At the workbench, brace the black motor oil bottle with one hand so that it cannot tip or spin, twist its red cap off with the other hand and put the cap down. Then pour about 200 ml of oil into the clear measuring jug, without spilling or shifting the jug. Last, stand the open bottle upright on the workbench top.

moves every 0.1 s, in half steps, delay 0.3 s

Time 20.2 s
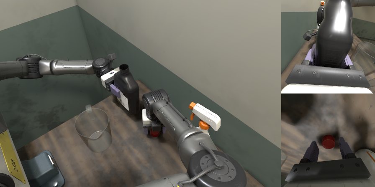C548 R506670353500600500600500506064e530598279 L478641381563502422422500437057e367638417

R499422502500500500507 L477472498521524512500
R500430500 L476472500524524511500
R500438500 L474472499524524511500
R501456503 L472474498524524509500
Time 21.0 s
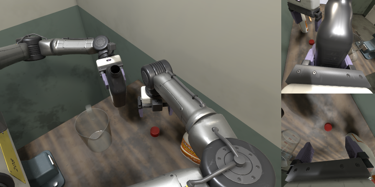C548 R506640354500600500600500506092e532581277 L469631379531536412406500467057e374619427

L471484500525524503500
L471488500526524501500
L472492503524524500500e512468508
L474498503524524500500
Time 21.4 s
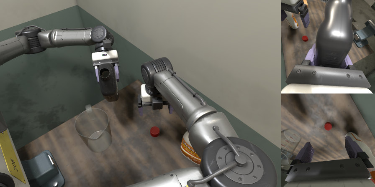C548 R506639353500600500600500506092e532581277 L463627379514552416401500484057e376611430

L477502502524524500500
L480504500522516499500
L487504500516508499500
L492502503509502500500
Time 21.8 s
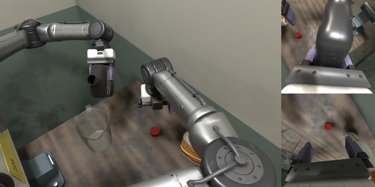C548 R506639353500600500600500506092e532581277 L457626379499567426400501502057e378605431

L498500504
hold
hold
L502502505514500498500
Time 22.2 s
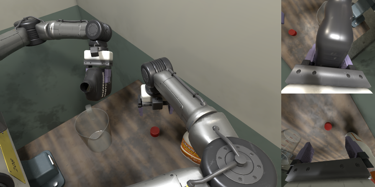C548 R506639353500600500600500506092e532581277 L453627379494576436400500510057e379603432

L503508512528500497500
L503506512528500497500
L501504512521500498500
L500502509518500499500
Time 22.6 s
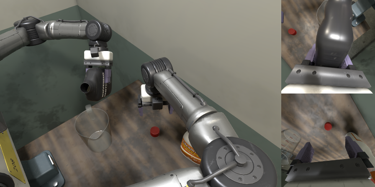C548 R506639353500600500600500506092e532581277 L454628380494579438400500510057e379603432

L501502507516500499500
L502504505514500498500
L501506507514500498500
L499506506516500499500
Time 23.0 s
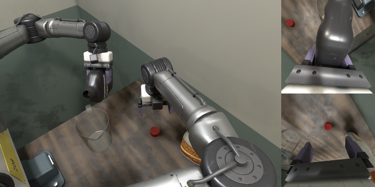C548 R506639353500600500600500506092e532581277 L454630382495588453400500510057e381600432

L500504504516500499500
L501502503516500499500
L501500503513500500500
L501498503507500499500
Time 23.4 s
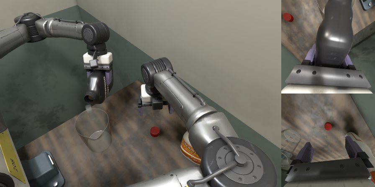C548 R506639353500600500600500506092e532581277 L454632383497593463400500510057e381599432

L501496503503500499500
hold
hold
hold
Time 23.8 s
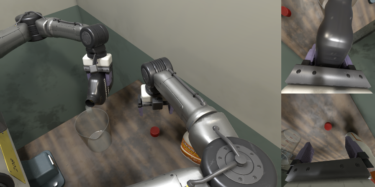C548 R506639353500600500600500506092e532581277 L454633383497596472400500510057e383598432

hold
hold
hold
hold
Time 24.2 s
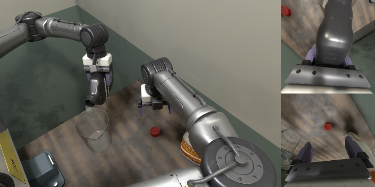C548 R506639353500600500600500506092e532581277 L454632383497596472400500510057e383598432

hold
hold
hold
hold
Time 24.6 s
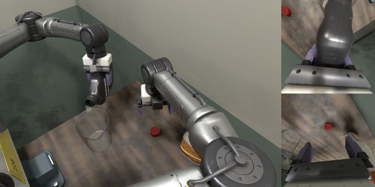C548 R506639353500600500600500506092e532581277 L454632383497596472400500510057e383598432

hold
L501494503507500499500
L501494503512500499500
L500492500513500500500
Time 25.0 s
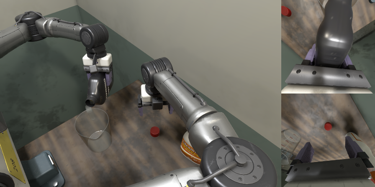C548 R506639353500600500600500506092e532581277 L454632383497596472400500510057e383598432

L499492502513500500500
hold
L501496503503500499500
hold
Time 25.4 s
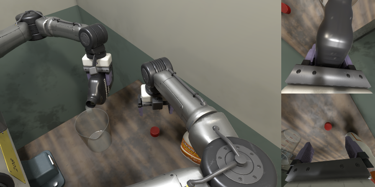C548 R506639353500600500600500506092e532581277 L454632383498598479400500509057e384596432

hold
L500496500
hold
hold
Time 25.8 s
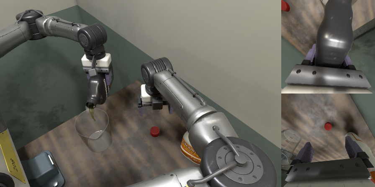C548 R506639353500600500600500506092e532581277 L454632384499598483400500510057e385596432

hold
hold
hold
hold
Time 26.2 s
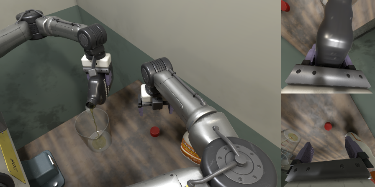C548 R506639353500600500600500506092e532581277 L454632383499598483400500510057e385596432

hold
hold
hold
L500494500502500501500
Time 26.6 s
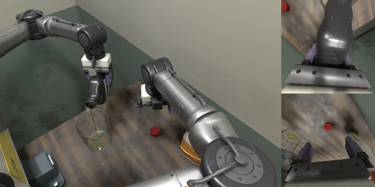C548 R506639353500600500600500506092e532581277 L454632383499598482400500510057e385596432

L500494500504500500500
hold
hold
hold
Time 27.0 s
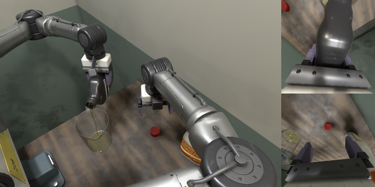C548 R506639353500600500600500506092e532581277 L454632383498599483400500510057e385596432

hold
hold
hold
hold
